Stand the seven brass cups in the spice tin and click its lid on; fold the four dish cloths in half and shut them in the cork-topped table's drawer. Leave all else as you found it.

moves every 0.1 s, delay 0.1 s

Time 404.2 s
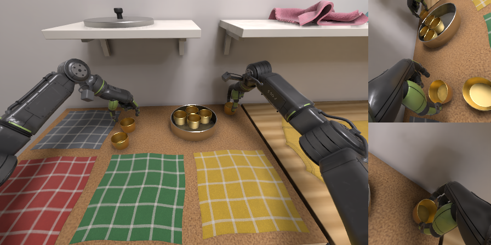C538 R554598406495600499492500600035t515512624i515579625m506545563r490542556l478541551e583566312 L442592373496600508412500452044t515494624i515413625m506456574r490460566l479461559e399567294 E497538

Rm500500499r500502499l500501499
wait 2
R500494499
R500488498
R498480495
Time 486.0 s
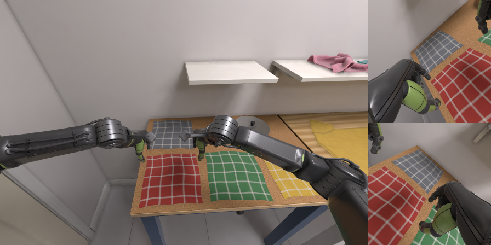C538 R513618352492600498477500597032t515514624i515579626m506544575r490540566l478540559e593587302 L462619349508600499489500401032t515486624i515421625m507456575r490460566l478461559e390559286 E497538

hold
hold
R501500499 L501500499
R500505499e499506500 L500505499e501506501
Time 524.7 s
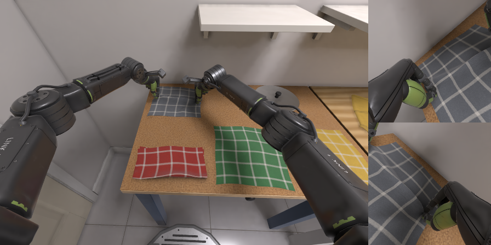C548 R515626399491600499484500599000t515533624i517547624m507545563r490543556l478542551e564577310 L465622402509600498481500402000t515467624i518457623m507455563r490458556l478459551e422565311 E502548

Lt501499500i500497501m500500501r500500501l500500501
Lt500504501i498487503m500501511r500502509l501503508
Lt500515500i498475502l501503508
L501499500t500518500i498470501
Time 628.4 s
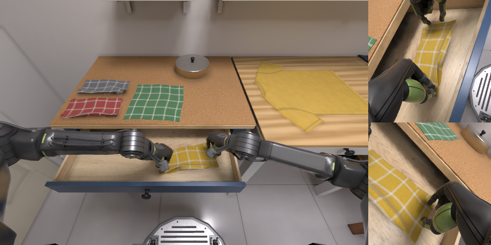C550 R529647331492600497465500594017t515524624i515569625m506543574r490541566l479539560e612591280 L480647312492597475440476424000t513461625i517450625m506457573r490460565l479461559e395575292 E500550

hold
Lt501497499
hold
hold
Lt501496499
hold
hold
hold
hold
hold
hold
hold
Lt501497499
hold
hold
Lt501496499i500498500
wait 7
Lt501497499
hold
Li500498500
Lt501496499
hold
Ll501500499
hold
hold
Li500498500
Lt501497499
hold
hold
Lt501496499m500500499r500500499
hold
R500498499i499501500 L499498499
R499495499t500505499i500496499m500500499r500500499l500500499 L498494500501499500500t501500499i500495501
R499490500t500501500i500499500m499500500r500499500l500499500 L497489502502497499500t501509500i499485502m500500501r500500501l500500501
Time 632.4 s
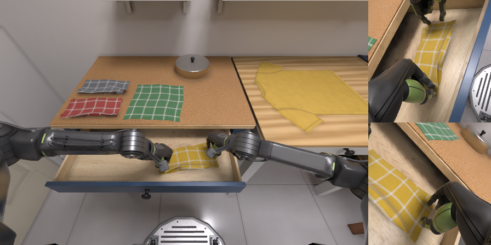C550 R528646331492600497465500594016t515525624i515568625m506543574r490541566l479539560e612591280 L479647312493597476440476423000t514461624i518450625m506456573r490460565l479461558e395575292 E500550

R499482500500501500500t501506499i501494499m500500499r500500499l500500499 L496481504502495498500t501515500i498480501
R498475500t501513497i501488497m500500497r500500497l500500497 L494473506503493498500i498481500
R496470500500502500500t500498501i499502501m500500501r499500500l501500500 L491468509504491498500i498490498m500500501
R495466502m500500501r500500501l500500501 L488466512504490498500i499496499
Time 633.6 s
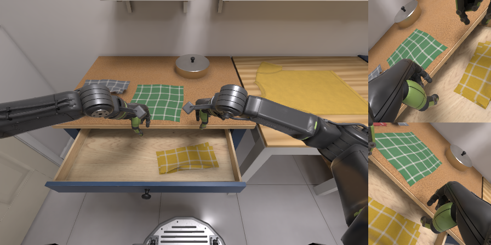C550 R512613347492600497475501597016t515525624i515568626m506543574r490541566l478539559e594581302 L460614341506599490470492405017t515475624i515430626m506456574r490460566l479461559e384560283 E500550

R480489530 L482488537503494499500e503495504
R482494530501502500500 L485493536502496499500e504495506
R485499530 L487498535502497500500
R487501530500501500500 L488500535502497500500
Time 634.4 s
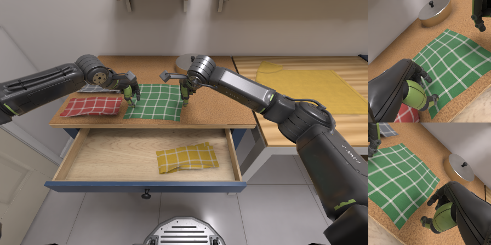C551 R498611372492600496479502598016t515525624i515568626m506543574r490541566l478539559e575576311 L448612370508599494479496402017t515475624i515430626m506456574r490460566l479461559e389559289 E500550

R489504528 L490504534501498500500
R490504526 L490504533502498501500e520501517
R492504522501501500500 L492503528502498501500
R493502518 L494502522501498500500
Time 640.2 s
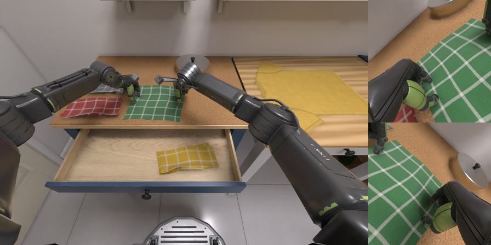C551 R491626387492600496481502598016t515525624i515570625m506543574r490541566l478539559e557579312 L441627390509600496484498401017t515475624i515430625m506456574r490460566l479461559e401567299 E500550

R501500495i500496500 L502500494t501496499i500504499m500500499
R501500496 Lt501490498i501509498m500500497r500500498l500499498
Rt500501500i501497500 L501500497t501486497i501513497r500500497l501500497
Rt500506499i501493499m500500499r500500499l501500499 Lt500503501i500499501m500500501r500500501l500500501
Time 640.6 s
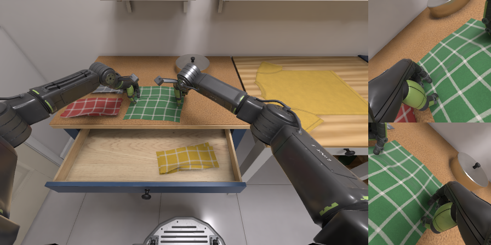C551 R491626386492600496481502598016t515525624i514570626m506543574r490541566l478539560e558579312 L441627388509600496484498401012t515472624i515433625m506456573r490460565l479461559e400567298 E500550

Rt501509498i502491498m500500497r500500497l501500497 Li499495502l500500502
Rt501506499i501493498 Li498491502l500500502
Rt500501500i500497499m500500497r500500497 Lt499506501i498491502
Rt500498501i500501501m500500497r500500497l500501498 Li499491501
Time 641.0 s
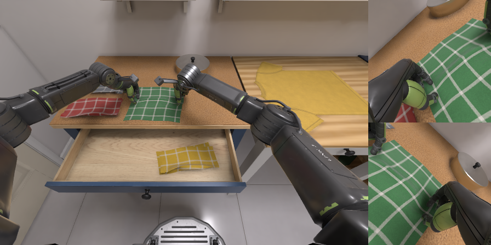C550 R491626385492600496481503598006t516532623i516563624m506543571r490540563l479539557e558579312 L441627388509600496484497401012t515473624i515436625m507457574r490460566l479461560e400567298 E500550

Rr500501498l500501499 Lt500503500
Rm500501500r499500500 Lt500501500i499492501
Ri499501500m500500502l500500501 Lt500499500i499493501
Rr500500502 Li499493501
R501499500499500500500m500500502l500499502 L501500500499500501500
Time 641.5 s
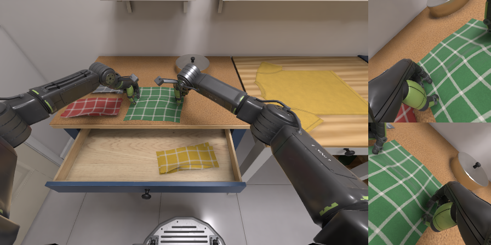C550 R491626386492600496481503598008t515531624i516563625m507544570r490541562l479540556e558579313 L441627388509600496484497401016t515476625i515433625m507456574r490460566l479461560e400567298 E500550

R501499501496500499500 L501500501496500501500i498492501
R501498501494500499500r500500501 L501499502493501501500
R501498499495500499500m500500501 L501499499e508494507
R501499496 L501500496498500501500i499492501e501496501
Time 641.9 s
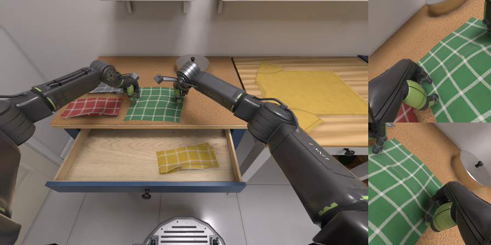C550 R491626386493599490481509598008t515530624i515564625m507544571r490541564l478539558e554577313 L441626388508599490483491402015t515475625i515432625m507456574r490460566l479461560e403565301 E500550

R501499494t500495501i500505501m500500502r500500502l500500502 L501501494
R501499494i500506501m500500502 L501501494
R501500494 L501501494
R500500494i500503500 L501502495i500499500
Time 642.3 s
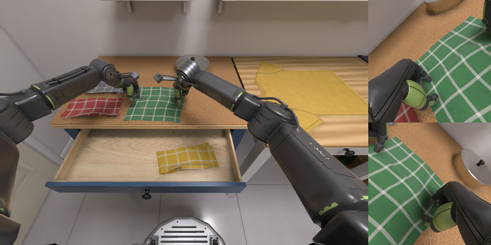C550 R492626384494599489481510598013t515527625i515568625m507543573r490541565l478539559e556577313 L441626387508599489483491402018t515475625i514427626m507456574r490460566l479461560e402565300 E500550

L501502496i500502500
Rt499497500 Li501504500
Li501506500
Ri500499500 Li501507500
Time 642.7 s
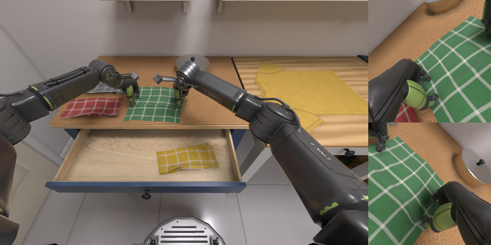C550 R491626383494599489481510598015t515527624i515570625m507543574r490541566l478539560e557578313 L441626386507599490483491402019t515475625i514424626m507456574r490460566l479461560e401565299 E500550

Rt500497500 Li501508499
Li502509499
Rt500497500i500498500 Li502510499
R501501498501500501500 L501502497501500500500i502510499
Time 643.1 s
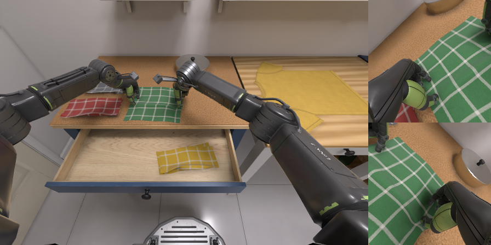C551 R491626383494599489481510598016t515526624i515570625m507543574r490541566l478539560e557578313 L441626386507599490483491402018t515475625i515427626m507456574r490460566l479461560e401565299 E500550

R501501498503500501500 L501502497502500500500i501509498
R501501498503500501500i500498500 L501502497502500500500i501507498
R501501498503500500500 L501501497503500499500
R501501498503500500500 L501501498503500499500
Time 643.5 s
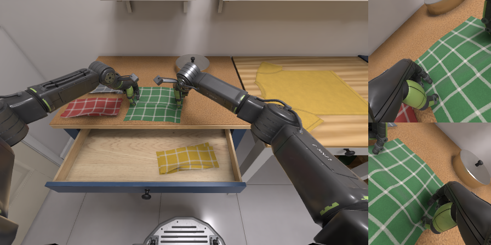C551 R491626383492599492481506598016t515525624i515568625m507543574r490541566l478539560e559579312 L441627386508599493483494402014t515475625i516435625m507456574r490460566l479461560e399566297 E500550

R501501498503500501500 L501500499503500500500i500502500
R501502498503500501500i500501500 L501500499503499500500i499500500
R502502498503501500500t499497501 L501501499503499499500i499497501
R501502498502500500500 Li499495501
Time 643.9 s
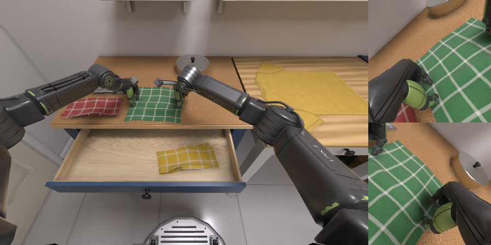C550 R491626383492600497481502598015t515526624i515568625m507543574r490541566l478539560e560580312 L441627386509600498484499401013t515475625i516436624m507456574r490460566l479461560e398566296 E500550

R501502499 L500501499501500500500
hold
Rt500496501
Lt500500499
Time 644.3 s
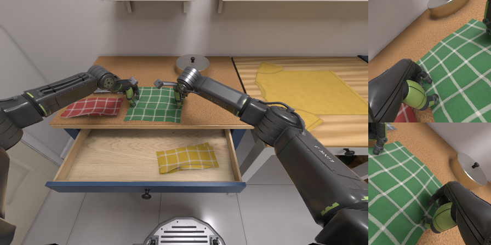C550 R491626383492600498481501598015t515526624i515569625m507543574r490541566l478539560e561580312 L441627386509600499484500401015t515475624i515432625m507456574r490460566l479461560e397566296 E500550

Rt500502501i500495500 Lt500494500i500505500
Rt500504500
Rt500505500i500495500 Lt500495500i500505500
Rt500505500i500494500 Lt500500499i500505500
Rt500505500 Li500505500
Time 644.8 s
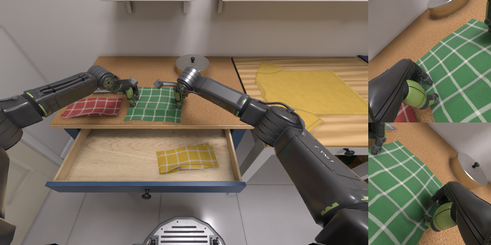C550 R491626383492600498481501598009t514529625i515563626m507543574r490541566l478539560e561580312 L441627386509600499484500401011t515474625i515438626m507456574r490460566l479461560e397566296 E500550

Rt501506500i501494500 Li501505500
Rt501503499i501494500 Li501506500
Ri501494500 Li501506500
Ri501494500 Li501507499
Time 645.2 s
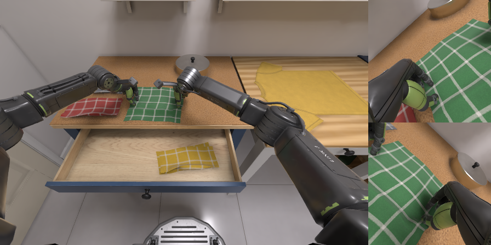C550 R491626383492600498481501598006t515529625i516556626m507543574r490541566l478539560e561580312 L441627386509600499484501401010t515474624i516441627m507456574r490460566l479461560e397566296 E500550

Ri501494499 Li501509499
Ri501493499 Lt500499500i501506498
Ri500496499 Lt500494499i501510497m500500499r500500499l500500499
Rt500506498i500495498l501500499 Lt501489498i502513495m500500497r500500497l500500497
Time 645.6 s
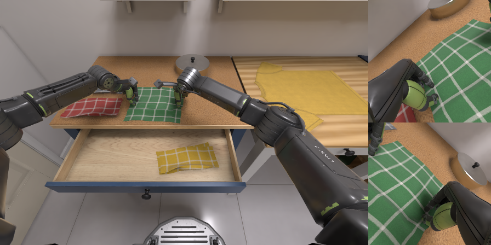C550 R491626383492600498481501598001t515531624i517550625m507543574r490541566l478539560e561580312 L441627386509600499484501401007t515473624i516447625m507456574r490460566l479461559e397566296 E500550

Rt501512497i502491497m500500497r500500497l501500497 Lt501488498i502512496
Rt501513497i502490496 Lt501490498i501506498m500500497r500500497l501500497
Rt500503501i500501500m500500501r500500501l500500501 Lt500492498i500503499m500500497r500500497l501499498
Rt500499501 Li501504499m500500497l501499498
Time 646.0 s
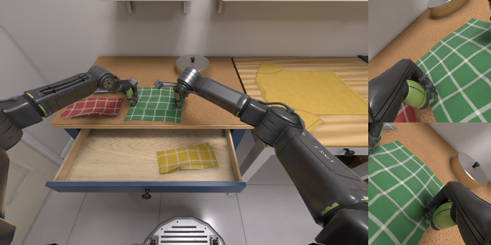C550 R491626383492600498481501598000t515535624i518546624m507543571r490541563l479539557e561580312 L441627386509600499484500401000t516468623i518456623m507456571r491460563l479461556e397567296 E500550

Rt500503499i500496499r500500502l500500502 Lt501492498m500500497r500500497l500500498
Rt501508497i501491496m500500498r500500498l500501498 Li501505498m500500497l500500498
Rt501511496i502488495m500500497r500500497l501500497 Lt501489498i501507497m500500497r499500497l500500498
Ri502490496m500500497l501500497 Lm500500497r499499497l500499498
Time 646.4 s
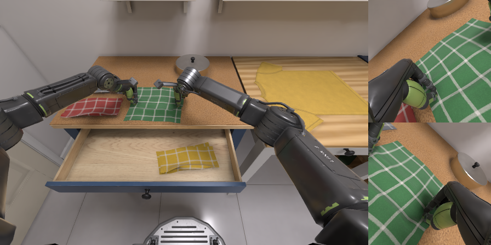C550 R491626383492600498481501598000t515535624i518545623m507543573r490541564l479540558e561580312 L441627386509600499484500401000t515468623i518457623m507456567r491460560l479460554e397566296 E500550

Rt501510497m500500497r500500497l501500498 Lt501488498i501507497m500500497l500499498
Rm500500497r500500497l500500498 Lt501488497m500499498
Rt501511497m500500497l500500498 Lm500499498r500499499l500499499
R501500500t501515495i500488494m500500497r500500497l500500498 Lt502483495i501511495m500499500r500498499
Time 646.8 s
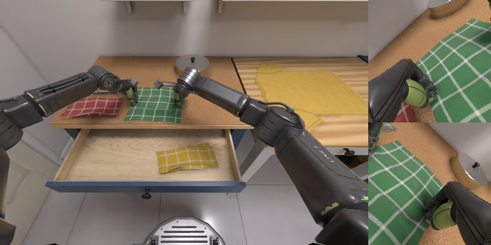C550 R491626383492600498481501598000t515535624i520544623m507543568r491540560l479539555e561580312 L441627386509600499484500401000t515467624i520457623m507455563r490459557l478459551e397566296 E500550

R501497500t503527488i502476485m500500497l500501498 L501497500t503471488i503522486m500500501r500498500l500500501
R501495500t506540478i506465473r499501498 L501495500t506458478i507533474l500500501
Rm500501498r499501498l500501499 Lm499500500r500499500l501500500
Rt509538479m500501498l500501499 Lt508460478m500500499l500500499
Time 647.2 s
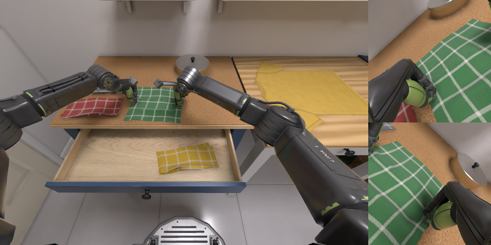C551 R491626383492600498481501598000t509543621i519535619m507544566r490541558l479540553e561580312 L441626386509600499484500401000t510462623i519461621m507455564r490457557l478459552e397566296 E500550

R501497498t509522487i504484486m500501498r500501498l500501499 Lt509475485i504517485r500500499
Rt509515492i503492493m500500498l500501498 Lt509484491i502511490
Rt507507497i501499499m500501497r500501497 Lt508490495i501504497m500500498r500499498l500499499
Rt505498502i500505504l500501498 Lt506504505i499497502m500499498r500499498l500499498
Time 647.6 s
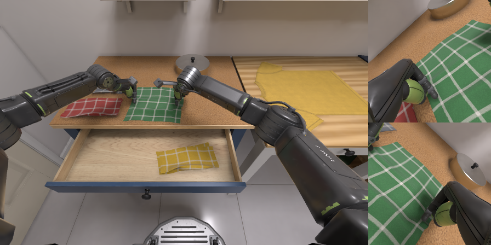C551 R491625382492600498481501598000t511557614i522525612m506546564r490542556l478542551e561580312 L441626386509600499484500401000t511443614i522475612m506454563r490457556l478458551e397566296 E500550

Rt504491504i499512508r500501498l500501498 Lt501530510i498492504
Rt503484507i498518510m500501498r500501498 Lt500534509m500500498
Rt502481507i499520510m500499499r500502500 Lt498543508i499491505
Rm500498502r500500502l501499502 Lt497542501i500488507
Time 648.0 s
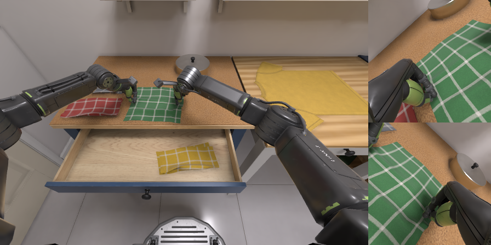C551 R491625382492600498481501598000t510548619i520538621m507547561r490543554l478543549e561580312 L441626386509600499484500401000t509475625i520469615m506454561r490456554l478458549e397566296 E500550

Ri500511505m500498505r500499504l501498504 Li499488507
Rm500498505r500498504l501498504 Li500488505
Ri501508503m500499504r500499504l501499503 Li501488505
Rt503487504i500513505m500499509r500498509l500498507 Li501489504
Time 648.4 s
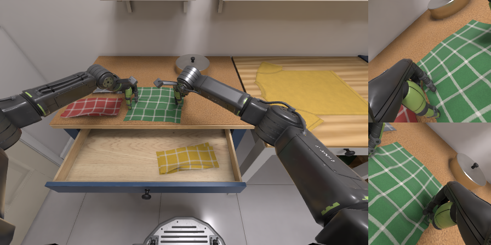C551 R491625382492600498481501598000t509544620i520541622m507544566r490542559l479541553e561580312 L441626386509600499484500401035t506504624i520454622m506454561r490456554l478458549e397566296 E500550

Rt502489504 Li501491503
Rl500499505
Rt501500501
Rt502502500i499500500
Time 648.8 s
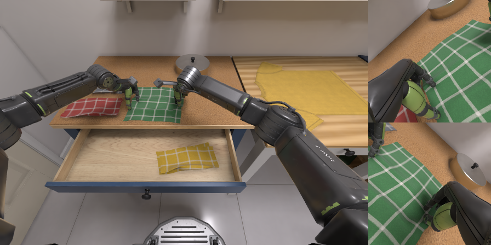C551 R491625382492600498481501598000t512533624i520554626m507543574r490540566l478539559e561580312 L441626386509600499484500401040t506505623i521445625m506454561r490456554l478458549e397566296 E500550

Rt502503500i499499500
Rt502503500i499498499
Rt501500500i499496499
Rt503516494i503481491m500500498r500500498l500500498 L501498499
Rt505530485i506467481m500500497r500500497l501500497
Rt506535480i509465476m500500497r500500497
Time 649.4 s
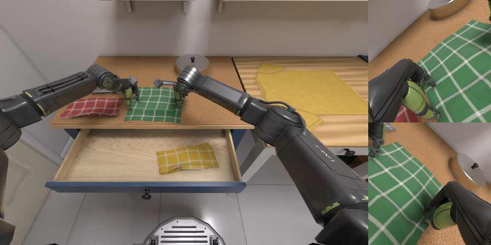C551 R491625382492600498481501598000t514538623i517547624m507543573r490540565l478539559e561580312 L441626386509600499484500401040t506505623i521445625m506454561r490456554l478458549e397566296 E500550

Rt505527486i507474483m500500497r500500497l501501497
Rt503494502i500508503m500500499r500500499l501500499
Rt503472506i500509503m500500504r500500503l500500503
Rt502463506i500509503
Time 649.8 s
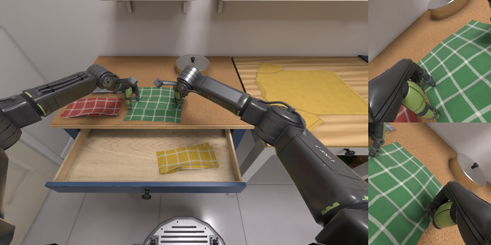C551 R491625382492600498481501598000t509547619i519536619m507543570r490540563l479539556e561580312 L441626386509600499484500401040t506505623i521445625m506454561r490456554l478458549e397566296 E500550

Rt501463505i501509503
Rt500475502i501513505
Rt498484501i501514505
Rt499487500
